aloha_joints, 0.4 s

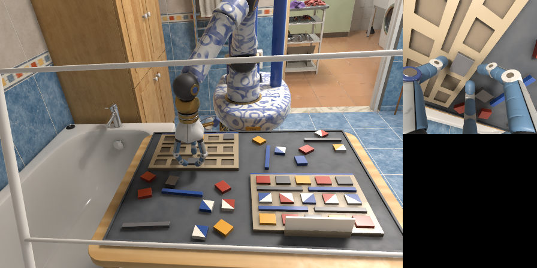R joints -5 37 -32 101 22 48 -38, 502 -166 47, -1 -4 -100, 100 1 -1, 46, tips 0 -49 147, 19 12 147, -19 11 146. Torso joints 471. Base. Camera 1232 -4 593, -84 -14 -52, -12 99 -8
[-0.082, 0.638, -0.562, 1.767, 0.386, 0.846, -0.656, 0.32, 0.000, -0.049, 0.147, 0.019, 0.012, 0.147, -0.019, 0.011, 0.146, 0.471, 0.000, 0.000, 0.000]

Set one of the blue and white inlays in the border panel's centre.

[-0.086, 0.739, -0.544, 1.544, 0.409, 0.978, -0.532, 0.36, 0.000, -0.053, 0.146, 0.021, 0.012, 0.147, -0.021, 0.012, 0.146, 0.471, 0.000, 0.000, 0.000]
